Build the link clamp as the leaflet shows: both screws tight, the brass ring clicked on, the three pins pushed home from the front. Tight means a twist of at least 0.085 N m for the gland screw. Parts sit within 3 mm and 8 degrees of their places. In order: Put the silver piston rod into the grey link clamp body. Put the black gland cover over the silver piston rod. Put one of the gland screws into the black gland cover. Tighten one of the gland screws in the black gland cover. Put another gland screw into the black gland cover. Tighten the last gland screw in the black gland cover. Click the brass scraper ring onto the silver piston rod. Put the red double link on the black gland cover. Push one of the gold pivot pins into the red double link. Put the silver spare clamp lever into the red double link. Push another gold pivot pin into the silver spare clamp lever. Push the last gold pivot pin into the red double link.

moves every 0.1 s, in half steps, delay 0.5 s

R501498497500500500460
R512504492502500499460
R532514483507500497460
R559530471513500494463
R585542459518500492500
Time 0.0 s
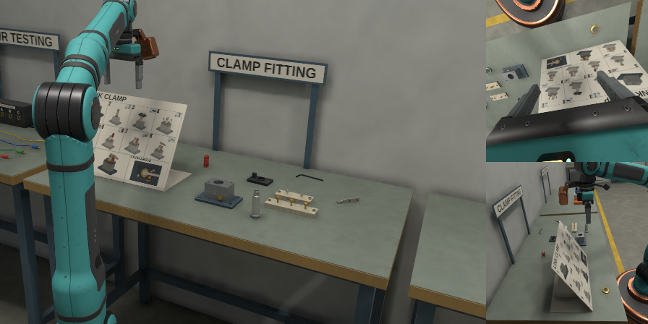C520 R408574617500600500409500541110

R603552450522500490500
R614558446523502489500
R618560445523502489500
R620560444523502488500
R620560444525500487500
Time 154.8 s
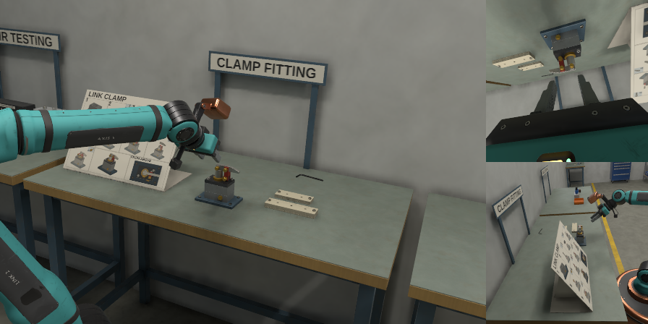C520 R480614572533563570409500543052

hold
hold
hold
hold
hold
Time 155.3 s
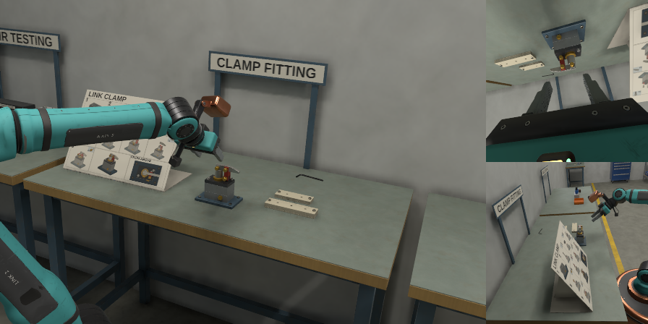C520 R480613571533564569409500542060

hold
hold
hold
hold
hold
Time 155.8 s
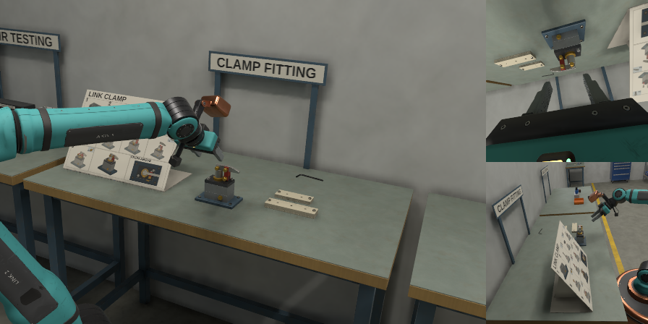C520 R480613572533564569409500542060

done
